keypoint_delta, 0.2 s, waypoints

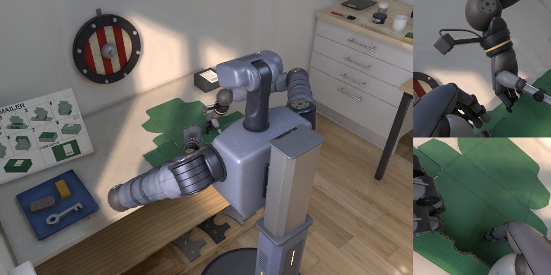R 4 1109 1362, 14 95 -28, -58 31 75, 96, tips 15 -9 124, 21 101 126, 4 106 123, -13 118 117, -28 102 103. L -71 1060 1298, 3 70 71, -3 71 -70, 7, tips 15 -40 122, 21 -62 125, 4 -61 125, -12 -62 122, -28 -65 109. Base. Camera 1143, -2 64 77, 100 3 0

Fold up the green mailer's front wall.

R504517501499496495499500494t500500500i500503499m499522496r501491503 L503494463500504496500497504t498506502i500500499m500500500r500500500l500500500 B500500500
